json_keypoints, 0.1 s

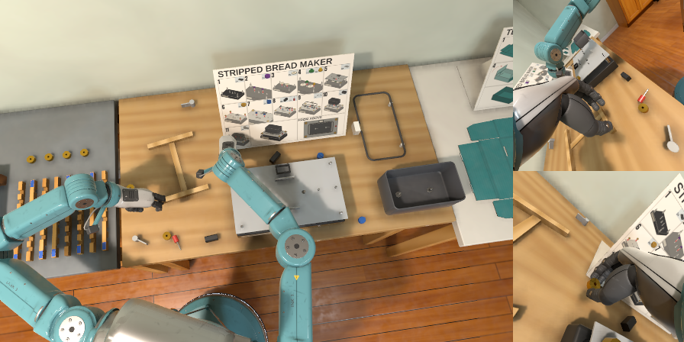R 661 80 55, 1 0 -100, 96 29 0, 18, tips 15 30 124, 24 63 126, 7 63 125. L 420 243 142, 0 0 -100, -44 90 0, 34, tips 16 -22 125, 24 -71 126, 6 -71 125. Base. Camera 268 -124 1195, 31 8 -95, 26 -97 0
{"right": {"points": [660.7, 80.0, 175.5, 643.1, 74.2, 55.4, 679.7, 85.4, 55.6], "thumb": [15.3, 29.7, 124.3], "index": [24.1, 62.9, 125.6], "middle": [6.8, 63.1, 125.3]}, "left": {"points": [419.4, 242.5, 262.4, 408.0, 266.7, 142.3, 431.7, 218.4, 142.4], "thumb": [15.5, -22.5, 124.6], "index": [24.0, -71.2, 125.6], "middle": [6.5, -71.3, 125.4]}, "base": [0.0, 0.0, 0.000]}

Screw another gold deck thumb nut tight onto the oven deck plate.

{"right": {"points": [677.0, 45.3, 206.1, 665.2, 41.8, 86.2, 687.6, 49.0, 86.1], "thumb": [16.3, 39.8, 121.3], "index": [23.3, 58.5, 124.2], "middle": [6.2, 58.7, 123.5]}, "left": {"points": [419.4, 242.3, 262.4, 408.0, 266.5, 142.4, 431.6, 218.3, 142.4], "thumb": [15.3, -22.2, 124.5], "index": [24.2, -70.9, 125.6], "middle": [6.6, -71.9, 125.6]}, "base": [0.0, 0.1, 0.001]}
